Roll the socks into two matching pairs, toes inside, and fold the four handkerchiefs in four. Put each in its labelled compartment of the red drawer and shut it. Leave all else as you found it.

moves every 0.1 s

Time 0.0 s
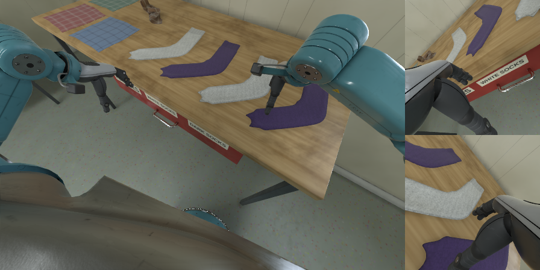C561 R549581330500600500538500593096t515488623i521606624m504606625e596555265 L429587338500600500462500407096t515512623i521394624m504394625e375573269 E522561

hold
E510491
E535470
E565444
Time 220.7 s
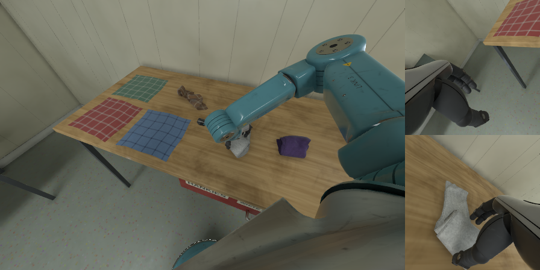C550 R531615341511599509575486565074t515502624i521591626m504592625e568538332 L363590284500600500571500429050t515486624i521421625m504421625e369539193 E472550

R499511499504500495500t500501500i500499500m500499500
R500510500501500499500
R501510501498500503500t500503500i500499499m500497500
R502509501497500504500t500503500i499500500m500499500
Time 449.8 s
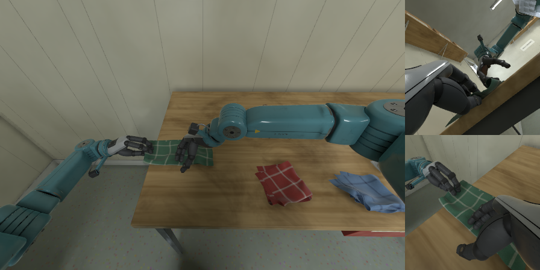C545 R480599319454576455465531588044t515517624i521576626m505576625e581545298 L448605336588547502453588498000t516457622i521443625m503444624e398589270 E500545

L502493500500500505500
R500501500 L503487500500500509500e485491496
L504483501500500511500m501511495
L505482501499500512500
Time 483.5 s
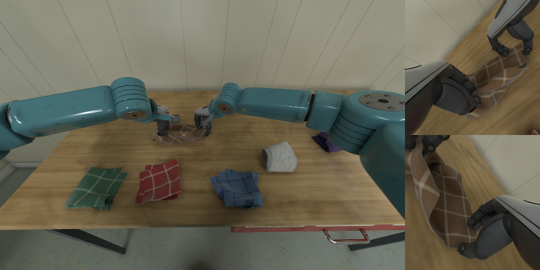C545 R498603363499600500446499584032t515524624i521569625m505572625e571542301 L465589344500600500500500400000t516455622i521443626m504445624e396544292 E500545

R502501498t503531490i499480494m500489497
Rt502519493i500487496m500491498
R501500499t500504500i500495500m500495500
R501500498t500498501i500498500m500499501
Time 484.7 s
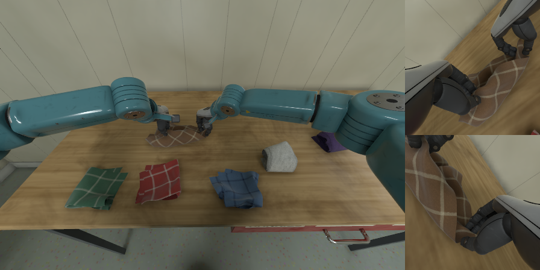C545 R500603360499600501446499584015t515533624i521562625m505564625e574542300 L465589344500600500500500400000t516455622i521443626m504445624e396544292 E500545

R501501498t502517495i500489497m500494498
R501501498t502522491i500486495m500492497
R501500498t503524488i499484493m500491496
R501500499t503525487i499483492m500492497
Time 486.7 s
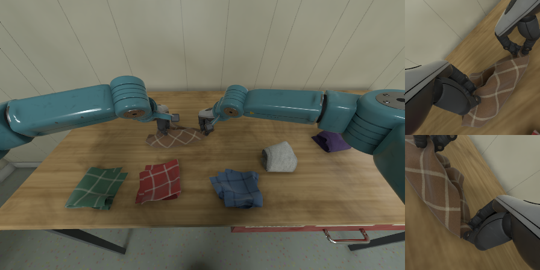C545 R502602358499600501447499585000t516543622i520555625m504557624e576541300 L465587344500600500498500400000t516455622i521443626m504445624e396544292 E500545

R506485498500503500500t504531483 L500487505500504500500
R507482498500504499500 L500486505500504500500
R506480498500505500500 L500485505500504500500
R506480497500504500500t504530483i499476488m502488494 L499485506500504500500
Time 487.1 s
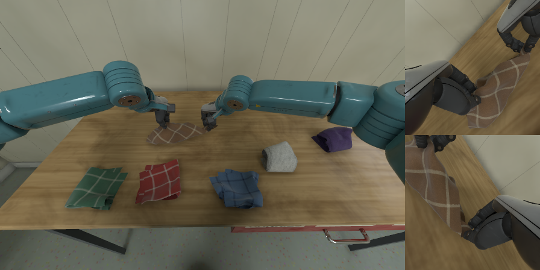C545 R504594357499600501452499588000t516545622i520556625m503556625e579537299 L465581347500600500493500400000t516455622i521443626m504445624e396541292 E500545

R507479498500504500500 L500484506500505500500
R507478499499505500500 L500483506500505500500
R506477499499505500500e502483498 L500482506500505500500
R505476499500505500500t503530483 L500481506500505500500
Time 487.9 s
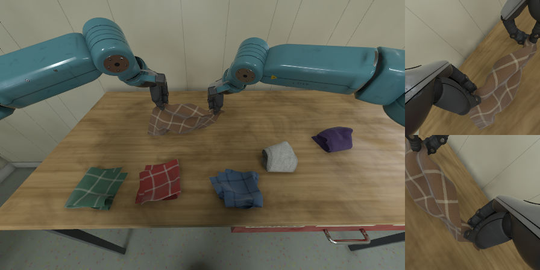C545 R509574357499600502465498594000t516545622i522556625m504557625e582525297 L465566352501600503482503402000t516455622i521443626m504445624e396534292 E500545

R504474501503504501500 L500480506503500500500
R504475501503504501500 L500480506503500500500
R504475501503504500500 L501480506503500499500
R503474501503504500500 L501481506503500499500
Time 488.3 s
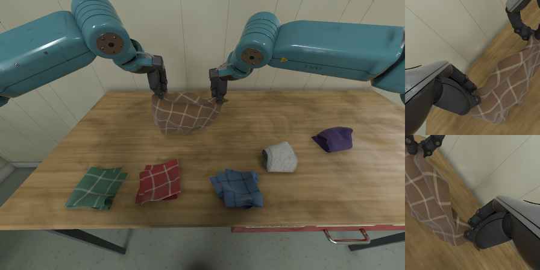C545 R511563357499600507470493595000t516545622i522556625m504557625e583520295 L465557355502600507482507402000t516455622i521443626m504445624e398531292 E500545

R503475501503504501500 L501481506503500500500
R502475502503504501500 L501481505503500500500
R502476502503503501500 L500482505503500499500
R502477502503503501500 L500483505503500499500
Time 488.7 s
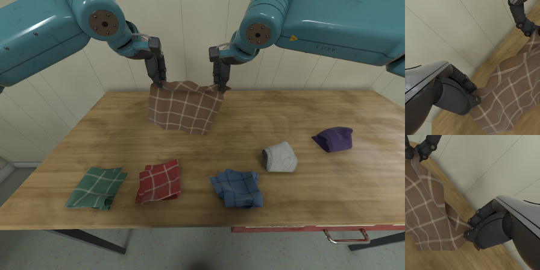C545 R512553358497599511475489596000t516545622i522556625m504557625e583515293 L465549357502599512482512402000t516455622i521443626m504445624e399528293 E500545

R502478502503504501500 L501483505503500500500
R501479502503504500500 L501484504503500500500e502490499
R500480503502503500500 L501485504
R500481503502502501500 L500486504502500499500
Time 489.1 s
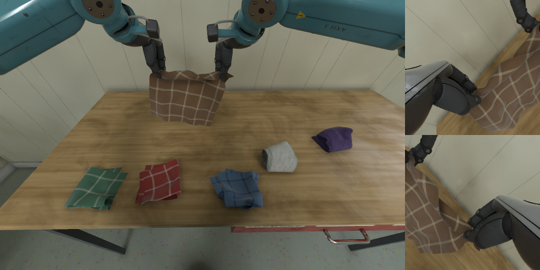C545 R512544359497599515481485597000t516545622i522556625m504557625e582511292 L466542359503599515482515403000t516455622i521443626m504445624e401524293 E500545

R501483503502502501500 L501487503502500499500
R500485502502502500500i497476488 L501489503502500500500
R499491501 L500493502
R500497501501501500500
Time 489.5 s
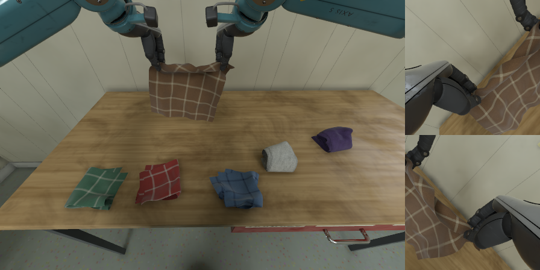C545 R512539360497599517483483597000t516545622i522556625m504557625e580509292 L466539360503599517483517403000t516455622i521443626m504445624e402522293 E500545

hold
hold
hold
hold
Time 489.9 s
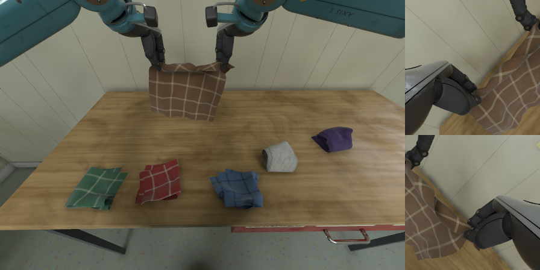C545 R512538360497598518483482597000t516545622i522556625m504557625e581509292 L466539360503599517483517403000t516455622i521443626m504445624e402522293 E500545

hold
hold
hold
hold
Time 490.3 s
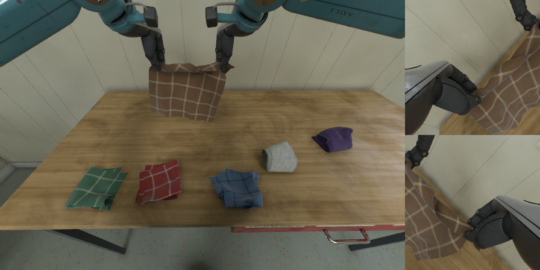C545 R512538360497598518483482597000t516545622i522556625m504557625e581509292 L466539360503599517483517403000t516455622i521443626m504445624e402522293 E500545

hold
hold
hold
B500504500
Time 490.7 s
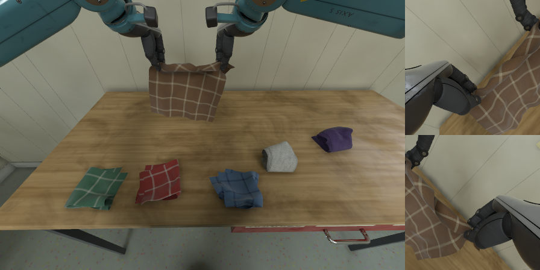C545 R512538360497598518483482597000t516545622i522556625m504557625e581509292 L466539360503599517483517403000t516455622i521443626m504445624e402522293 E500545

B500512500
B499522500
B499531500
B499540501
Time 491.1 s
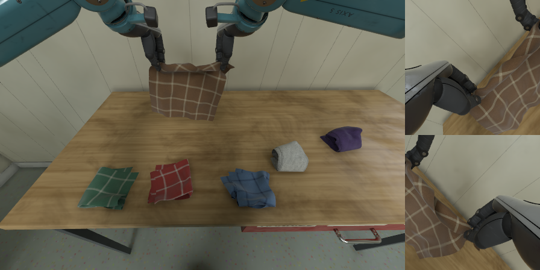C545 R512538360497598518483482597000t516545622i522556625m504557625e583509292 L466539360503599517483517403000t516455622i521443626m504445624e404522293 E500545

B499547501
B499553501
R499500499 B499558500
B499563500
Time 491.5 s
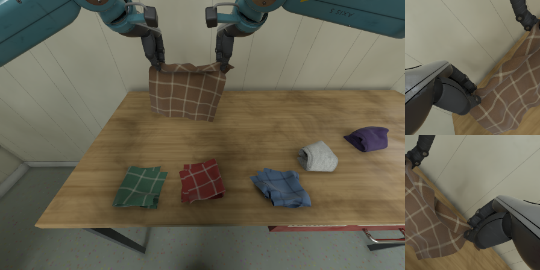C545 R512539360497598518483482597000t516545622i522556625m504557625e584509292 L466539360503599517483517403000t516455622i521443626m504445624e405522293 E500545

B499565501
B499566501
B498566501
B498565500
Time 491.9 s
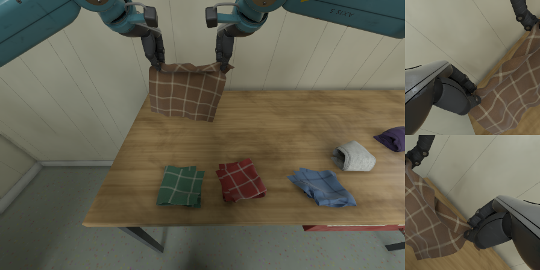C545 R512539360497598518483482597000t516545622i522556625m504557625e584509292 L466539360503599517483517403000t516455622i521443626m504445624e405522293 E500545

B499561500
B499556501
B499551501
B499545500
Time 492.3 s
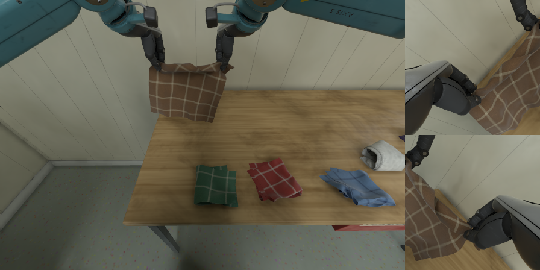C545 R512538360497598518483482597000t516545622i522556625m504557625e583509292 L466539360503599517482517403000t516455622i521443626m504445624e404522293 E500545

B499537500
B499528501
B500518501
B500509500
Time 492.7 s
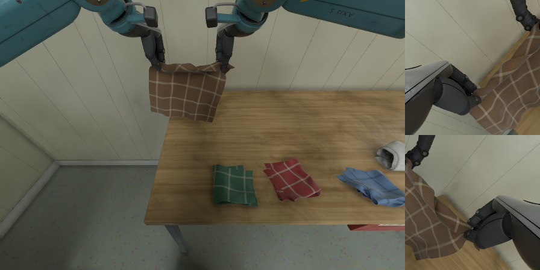C545 R512538360497598518483482597000t516545622i522556625m504557625e582509292 L466539360503598517482517403000t516455622i521443626m504445624e402523293 E500545

hold
hold
hold
hold
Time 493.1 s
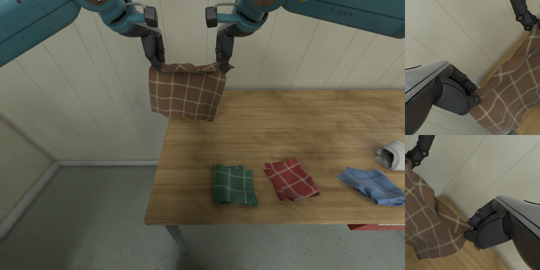C545 R512539360497598518483482597000t516545622i522556625m504557625e581509292 L466539360503599517483517403000t516455622i521443626m504445624e402522293 E500545

hold
hold
R505500509 L505503508
R510501518501500500500 L509506517501500500500
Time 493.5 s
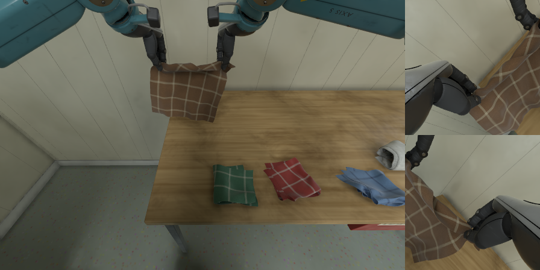C545 R514538362497598518483482597000t516545622i522556625m504557625e581509292 L467539362503598517482517403000t516455622i521443626m504445624e403523294 E500545

R513502524 L512509524
R514503526 L512510527501500500500
R512503528502500501500 L512511529502500499500
R511504530 L511513530
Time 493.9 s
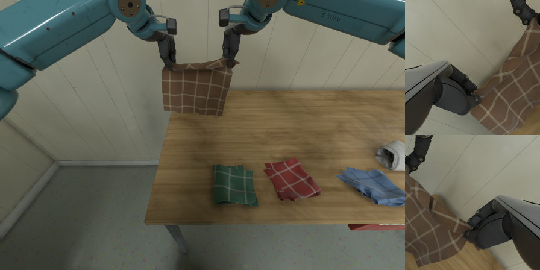C545 R519540374496598519483480597000t516545622i522556625m504557625e580512294 L472544374504598519483519403000t516455622i521443626m504445624e411525298 E500545

R509505532502501500500 L508515531502500500500
R507507532502501500500 L505515531503500500500
R504509531503500500500 L504515531503500499500
R503511530503500500500 L503515531503500499500
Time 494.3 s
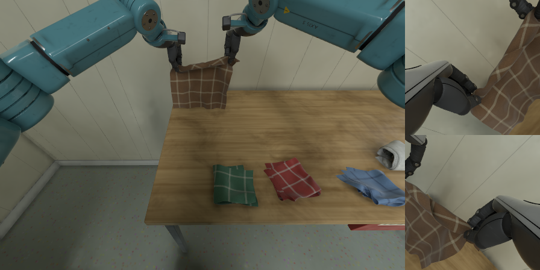C545 R522543387496598521483478596000t516545622i522556625m504557625e573516297 L475550387504598521483521404000t516455622i521443626m504445624e421528301 E500545

R501512529503500501500 L501515530503500500500
R500513527503500501500 L499516528503500500500
R498513524503500500500 L498514524503500499500
R497512520 L498512520503500499500
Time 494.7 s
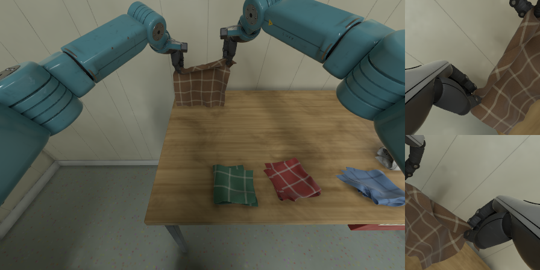C545 R521549398496597524483475596000t516545622i522555625m504557625e563521300 L475556398505597524483525405000t516455622i521443626m504446624e430531303 E500545

R498507512 L498507512
L499502505
hold
R500500500501501500500
